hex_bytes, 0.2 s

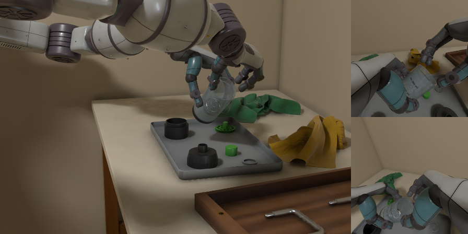R 130 300 1306, -28 77 58, 90 0 43, 57, tips 21 19 153, 30 96 155, 5 96 155. L 98 359 1371, 19 90 -40, -90 -1 -43, 63, tips 22 -16 153, 29 -99 154, 5 -100 155. Camera 498, 0 29 96, 100 0 0

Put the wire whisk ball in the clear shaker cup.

80080080080080080080D8008008008007F2800800800800800800800800800800982800800800800800800800800800
